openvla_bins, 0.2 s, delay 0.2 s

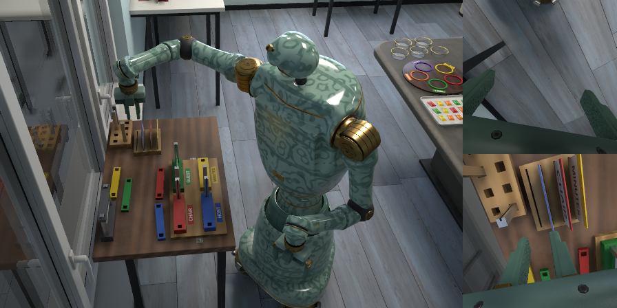R -378 -148 1774, -1 75 66, 99 -7 9, 26. L 203 388 1586, -2 75 66, 78 42 -46, 110. Base. Camera 2029, 2 -74 -67

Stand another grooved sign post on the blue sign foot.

101 112 146 128 128 128 60 128 128 128 128 128 128 255 128 128 128
